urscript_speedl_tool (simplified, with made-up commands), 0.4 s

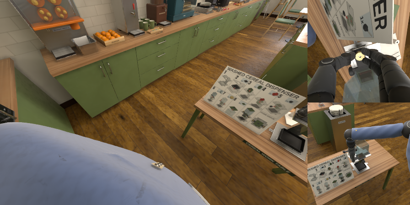R 798 475 297, 14 99 0, 91 -13 39, 15, tips 0 -20 176, 15 16 177, -15 20 178. Base. Camera 684, -1 78 62, 100 1 0

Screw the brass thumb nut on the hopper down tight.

speedl(in_tool([-0.001, 0.000, 0.000, 0.00, 0.00, 0.00]), a=5)
rq_move(215)
set_thumb([0.000, -0.016, 0.002])
set_index([0.000, 0.017, 0.001])
set_middle([0.000, 0.014, 0.001])
set_base([0.000, 0.000, 0.000])
